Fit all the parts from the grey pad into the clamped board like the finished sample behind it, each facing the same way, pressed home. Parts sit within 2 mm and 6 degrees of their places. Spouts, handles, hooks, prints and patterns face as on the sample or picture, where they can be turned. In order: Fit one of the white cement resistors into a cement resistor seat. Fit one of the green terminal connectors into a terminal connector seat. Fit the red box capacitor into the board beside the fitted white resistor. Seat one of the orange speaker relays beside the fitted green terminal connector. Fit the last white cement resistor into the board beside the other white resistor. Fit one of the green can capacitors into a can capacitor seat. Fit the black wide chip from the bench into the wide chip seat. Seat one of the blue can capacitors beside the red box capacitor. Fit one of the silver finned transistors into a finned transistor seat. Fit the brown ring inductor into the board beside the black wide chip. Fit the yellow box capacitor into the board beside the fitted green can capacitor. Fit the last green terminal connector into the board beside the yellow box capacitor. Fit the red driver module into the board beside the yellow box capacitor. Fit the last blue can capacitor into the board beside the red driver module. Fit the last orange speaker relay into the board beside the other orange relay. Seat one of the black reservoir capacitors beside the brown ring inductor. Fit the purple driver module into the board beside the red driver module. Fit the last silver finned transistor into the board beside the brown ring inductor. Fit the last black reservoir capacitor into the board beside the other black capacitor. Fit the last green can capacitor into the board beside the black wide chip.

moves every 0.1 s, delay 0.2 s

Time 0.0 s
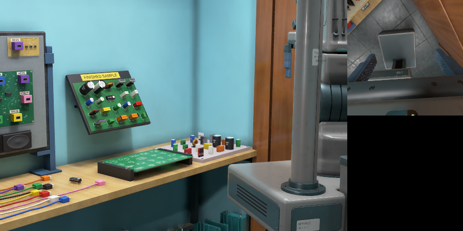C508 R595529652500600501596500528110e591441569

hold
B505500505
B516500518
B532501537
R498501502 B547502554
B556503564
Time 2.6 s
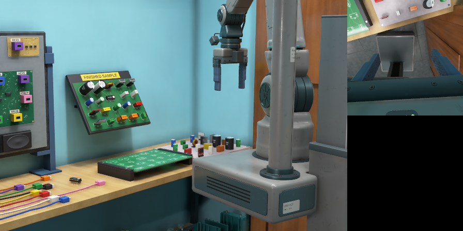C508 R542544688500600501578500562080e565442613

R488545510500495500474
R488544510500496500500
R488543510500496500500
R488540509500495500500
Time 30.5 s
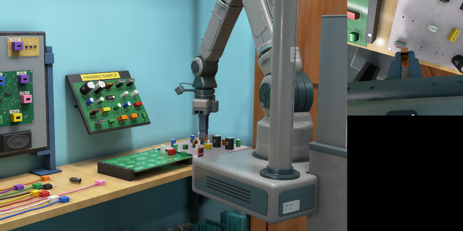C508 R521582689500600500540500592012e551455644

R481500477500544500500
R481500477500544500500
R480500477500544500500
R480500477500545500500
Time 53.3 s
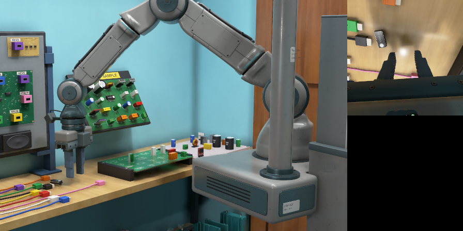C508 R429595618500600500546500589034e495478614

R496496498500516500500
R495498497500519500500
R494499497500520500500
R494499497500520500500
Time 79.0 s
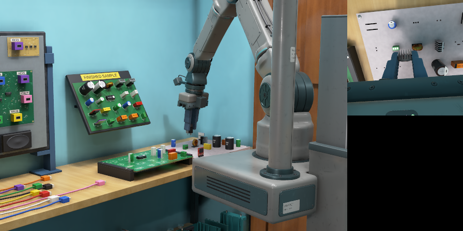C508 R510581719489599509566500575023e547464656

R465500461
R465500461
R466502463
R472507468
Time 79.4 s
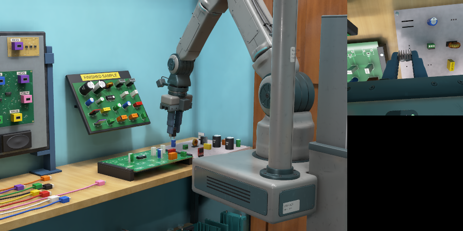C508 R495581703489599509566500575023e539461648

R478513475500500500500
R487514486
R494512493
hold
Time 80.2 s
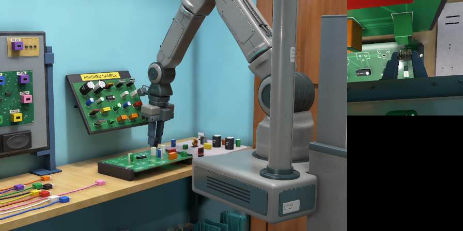C508 R481587688489599509566500575023e529462643

R500502500
R500504500
R500505501
R500505501
R500507501
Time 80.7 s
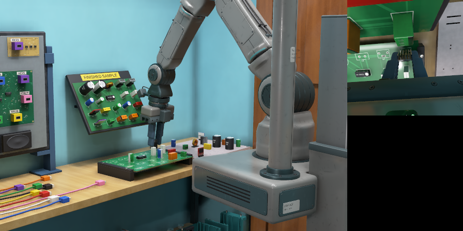C508 R481588688489599509566500575023e528463643

R500510501
R500512501
R499512501
R499511501
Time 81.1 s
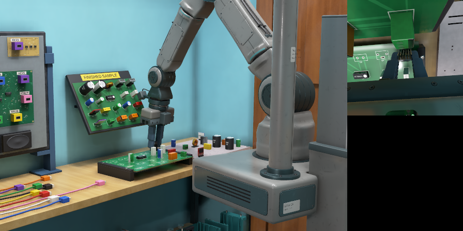C508 R481590688489599509566501575023e528464644

hold
R500507501
R500503500
R500501500
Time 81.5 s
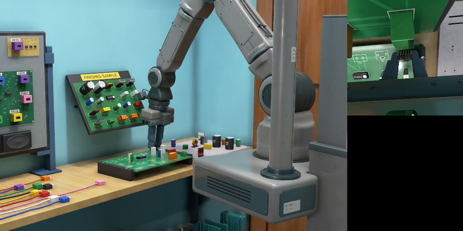C508 R481590688489599509566500575023e527464644

R500499500
hold
R500498500
hold
hold
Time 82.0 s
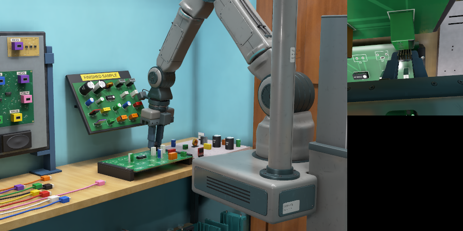C508 R481590688489599509566500575023e528464644

R500498500500500500510
R500498500500500500507
hold
hold
R500497500
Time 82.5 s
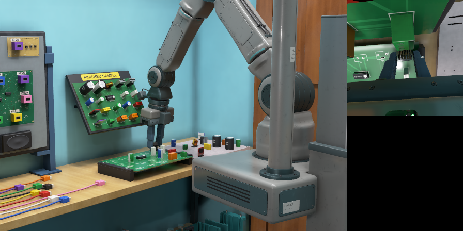C508 R481589688489599509566500575030e528463644

R500490500
R500482500
R501478501
R504481505
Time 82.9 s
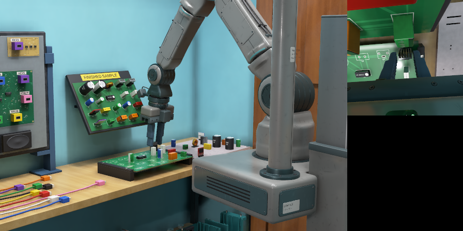C508 R481586688489599509566500575030e529462642

R510488511
R518495519500500500506
R525499528
R531500534
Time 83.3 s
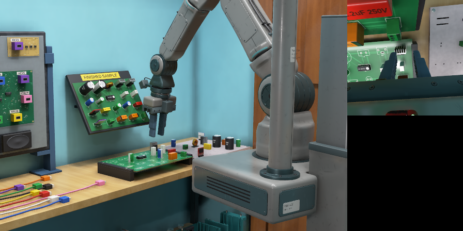C508 R485580692489599509566500575034e534459642

R533500536
R534500536
R534500537
R534502537
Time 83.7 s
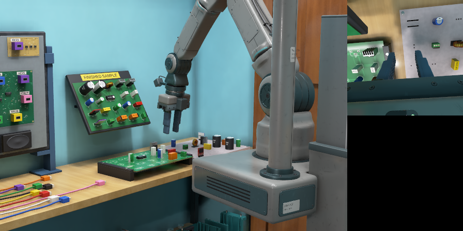C508 R498580706489599509566500575036e541461649

R533505537
R530510533
R525516527
R517518519
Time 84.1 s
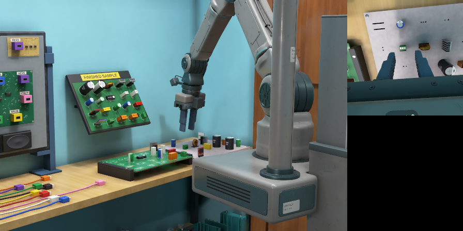C508 R510581720489599509566500575036e546464656

R509516510
R503510503
R501504501
hold
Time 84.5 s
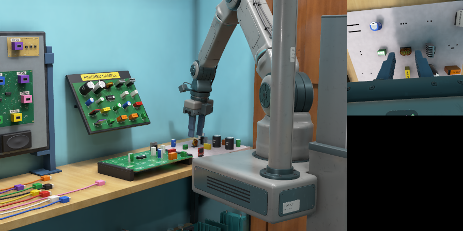C508 R516588726489599509566500575036e549470663

hold
hold
R500506499
R500512499
R500516500
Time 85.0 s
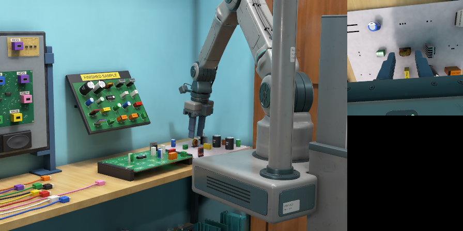C508 R517588726489599509566500575036e549470664

R500514500
R500510500
R500506500
R500503500
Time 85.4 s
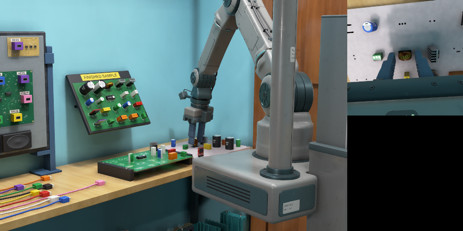C508 R517595726489599509566500575036e548473666

hold
hold
R500499500500500500464
hold
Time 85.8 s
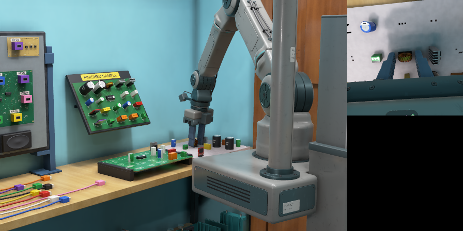C508 R517596726489599509566500575036e548473667

hold
hold
R500499500
R500493500
R500485500
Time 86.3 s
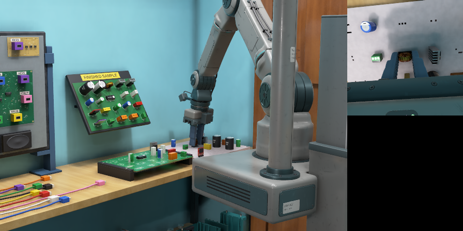C508 R517595726489599509566500575024e548473667

R499475499
R496469496
R489467488
R481471478
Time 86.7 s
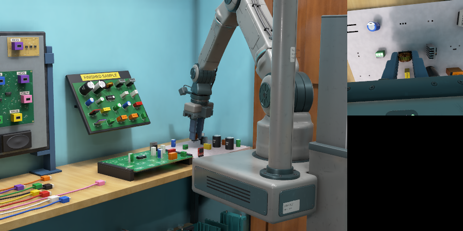C508 R516586726489599509566500575024e549468662

R471481468
R465491461
R462498457
R461500456
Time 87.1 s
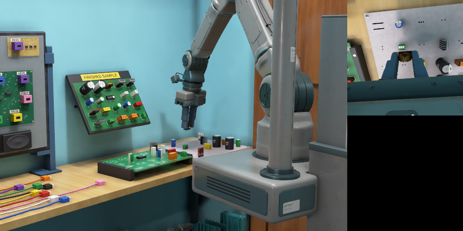C508 R507578716489599509566500575024e547463655

R461500456
R461500456
R461499456
R461500456
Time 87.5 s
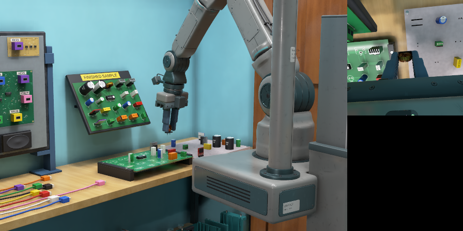C508 R491578698489599509566500575024e539459645

R461505457
R462510458
R468517464
R476520472500500500500
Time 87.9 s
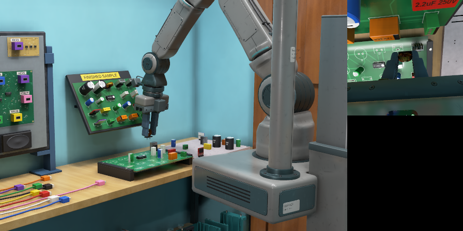C508 R475579680489599509566500575024e530458637

R486519484
R493514493
R498508498
hold
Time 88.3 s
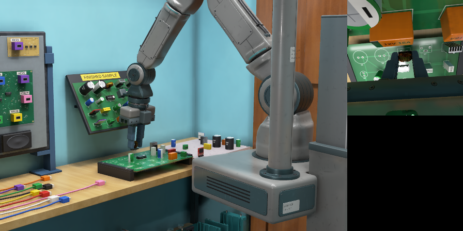C508 R466587670489599509566500575024e520462633

hold
hold
R500501500
R500503500
R501505500
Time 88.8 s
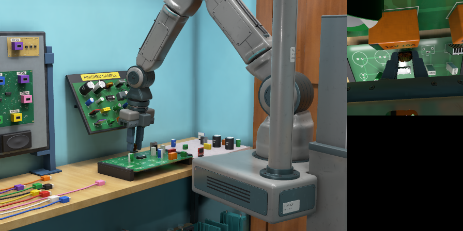C508 R466588670489599509567500575024e519463633

R501506500
R500508501
R500510501
R499512501
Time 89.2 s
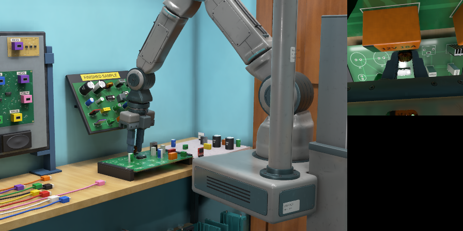C508 R466590670489599509566500575024e518464634

R499513501
hold
hold
R500507500
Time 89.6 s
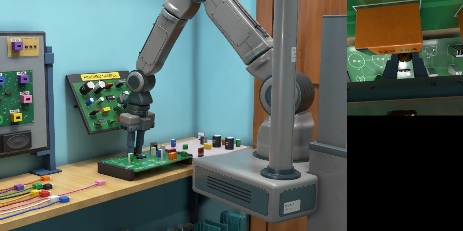C508 R466591670489599509566500575024e518465635

R500503500
R500500500
R500498500
hold
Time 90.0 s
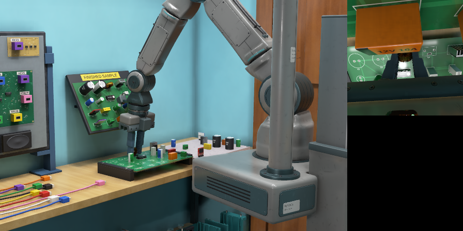C508 R466591670489599509566500575024e518464634

hold
R500498500500500500510
R500498500500500500507
hold
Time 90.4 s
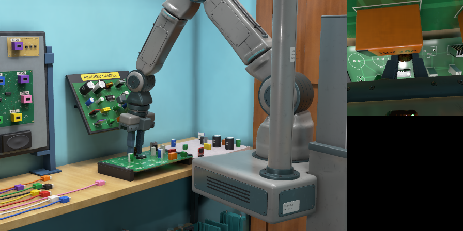C508 R466591670489599509566500575034e518464634

hold
R500497500
R500490500
R500482500
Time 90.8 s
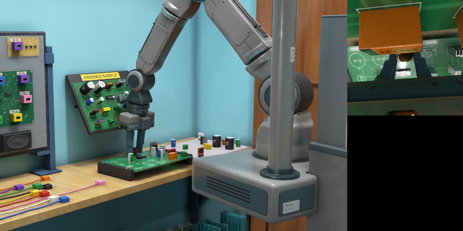C508 R466590670489599509566500575031e518464634

R500476500
R503478502
R506487505
R515495512499501499500
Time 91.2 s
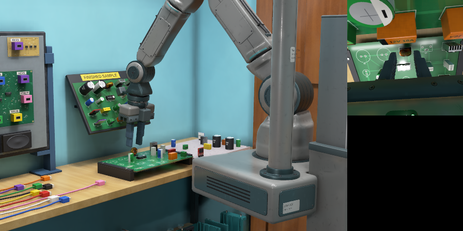C508 R466583670489599509566500575031e521461632

R525499520499500498500
R535500527498500498491
R541500531498500498500
R544500534498500498500
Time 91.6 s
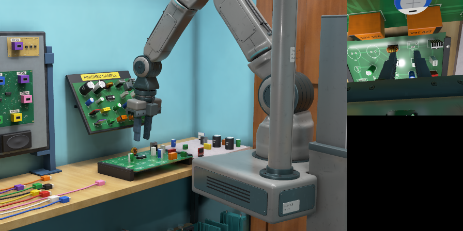C508 R474581676491599508567500575030e526459633

R545500535498500498500
R545500535498500498500
R544500534498500498500
R544500534499500498500
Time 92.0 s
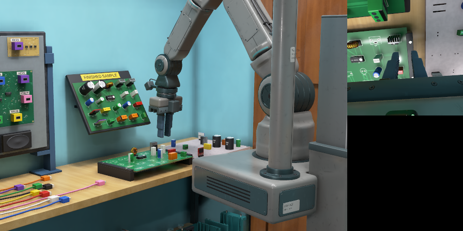C508 R494581691494600505567500574022e537459643

R544500534499500498500
R544503535498500498500
R544507534498500498500
R540514531498500498500
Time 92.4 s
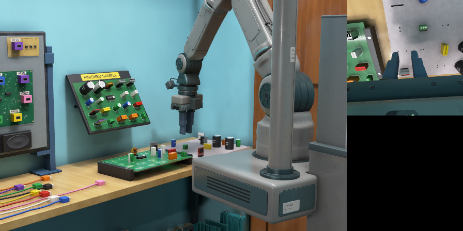C508 R512581705497600502567500575022e545460650

R533519525499500498500
R522521517499500498500
R512518509
R505511504
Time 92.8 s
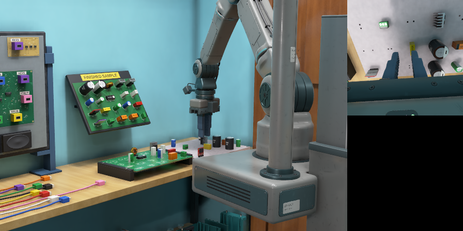C508 R526588716499600500567501575022e549466660

hold
hold
hold
hold
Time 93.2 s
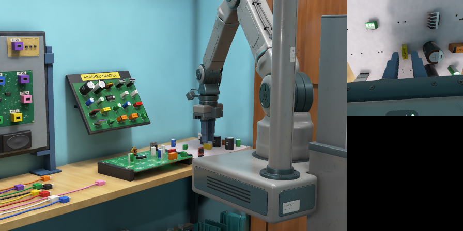C508 R527591717500600500567500575022e549468662

R500503500
R500507499
R500509499
R499508500
R500506500
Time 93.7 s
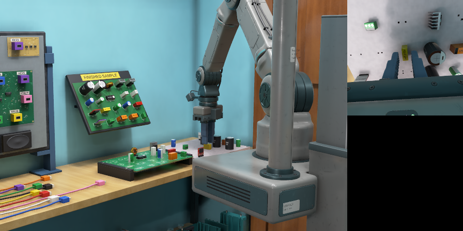C508 R527593717500600500567500575022e549469663

R500504500
hold
hold
R500500500500500500478
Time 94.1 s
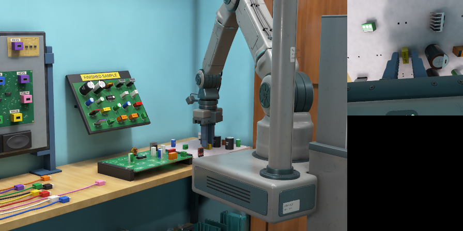C508 R527595717500600500567500575022e548470664

hold
hold
hold
R500499500
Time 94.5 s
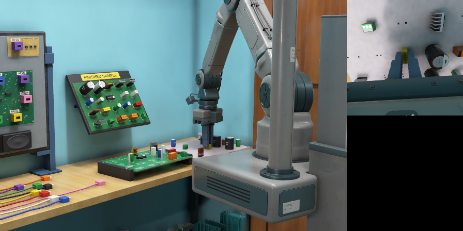C508 R527595717500600500567500575010e548470664

R500493500
R500485500
R499475499500501500500
R498469497500503500500
R493470491500508500500
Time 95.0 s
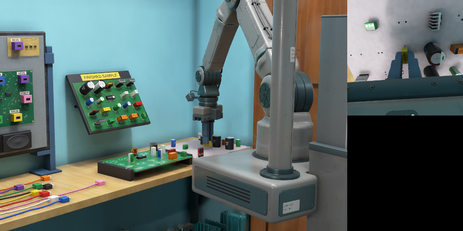C508 R527589717500600500567500574010e549467661

R488476484500514500500
R481486476500518500500
R477494470500520499500
R474499467500520499500
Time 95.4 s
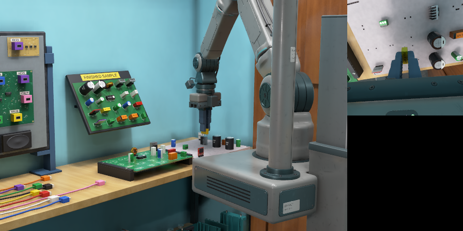C508 R522579711500600500579500562010e547461652

R474500467500520500500
R475500466500520500500
R475500466499520500500
R474500466499520500500
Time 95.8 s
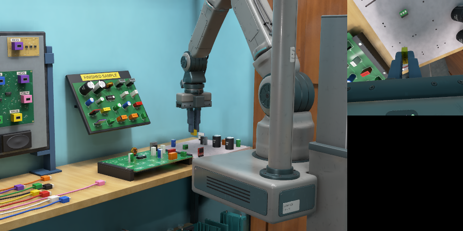C508 R513579699500600500592500540010e542458646

R474500467500520500500
R475500466500520500500
R474500467500519500500
R474500467500520500500
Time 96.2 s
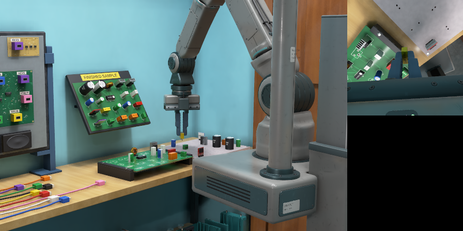C508 R502579685500600500599500513010e536456637

R474500467500520500500
R475500466500520500500
R475500466500520500500
R474500467500520500500
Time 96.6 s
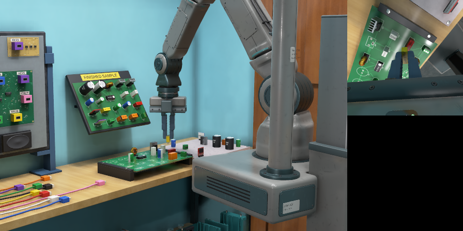C508 R492579671500600500599500484010e530455629

R474500467500520500500
R475502467500520500500
R476506468500520500500
R479512472500519500500
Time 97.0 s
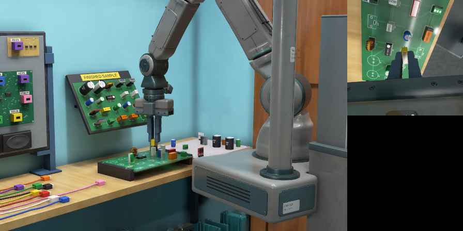C508 R481579657500600500590500457010e525455620

R483517479501517500500
R490517488500511500500
R496513494500506500500
R499507499
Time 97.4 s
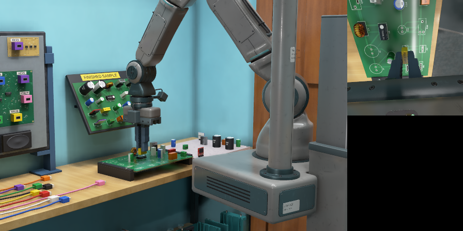C508 R473586646500600500576500435010e516458613

hold
R500500500
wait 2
R500502500
R500504500
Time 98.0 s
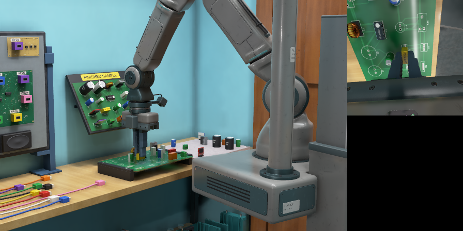C508 R473587646500600500574500433010e515459613

R500505500
R500505499
R500507500
R500511500
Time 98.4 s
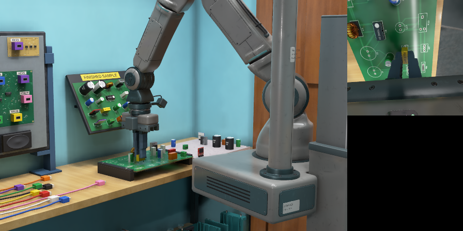C508 R473589646500600500575500433010e514460614

R500513500
R500513500
R500512500
R500511500
